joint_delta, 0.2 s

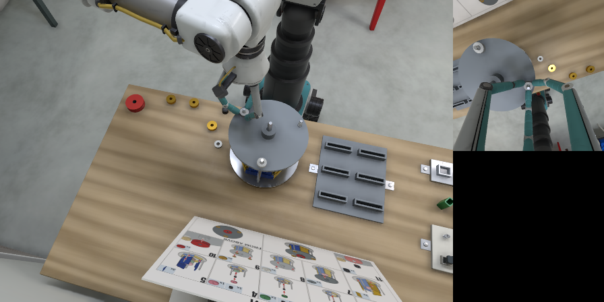R joints 101 33 -89 111 -84 92 32, 428 -33 140, 0 0 -100, -70 -72 0, 18, tips 0 -16 199, 14 8 199, -13 7 200. Torso joints 290. Camera 782 75 738, -37 -17 -91, -35 94 -3

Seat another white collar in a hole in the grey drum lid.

R507500506498508507499502t500499500i500500500m499500500
